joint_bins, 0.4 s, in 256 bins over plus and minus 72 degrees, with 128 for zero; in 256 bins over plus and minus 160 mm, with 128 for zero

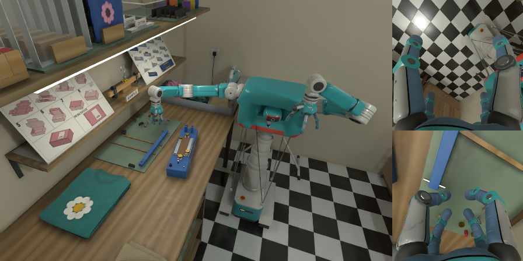R joints 10 81 16 74 -107 109 -87, 338 -699 935, 0 -1 -100, -35 -94 1, 33, tips 0 -23 123, 24 0 123, 0 23 123, -23 0 123. L joints 106 47 -52 94 -66 116 -11, 399 131 1164, 1 0 -100, 0 -100 0, 126, tips 0 73 123, 73 0 123, 0 -73 123, -73 0 123. Torso joints 384. Base. Camera 1458 -81 1773, -78 -24 -58, -32 95 4

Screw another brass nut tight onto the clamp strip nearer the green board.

97 133 140 127 139 113 120 67 128 128 128 128 128 128 128 128 128 128 128 128 128 128 128 128 128 128 128 255 128 128 128 128 128 128 128 128 128 128 128 128 128 128 128 128
